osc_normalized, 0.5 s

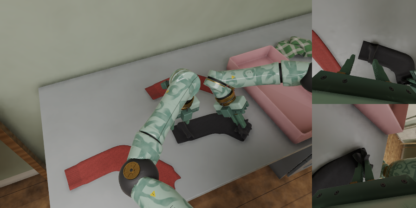R 492 -112 36, -57 -33 -75, -66 -37 66, 7. L 575 117 81, -1 0 -100, -2 -100 0, 52. Base. Camera 212 374 750, 56 -26 -78, -43 -90 -1

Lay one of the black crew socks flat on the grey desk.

[0.030, 0.018, -0.037, -0.042, 0.084, 0.009, 1.00, 0.000, 0.000, 0.000, 0.000, 0.000, 0.000, 0.05, 0.000, 0.000, 0.000]
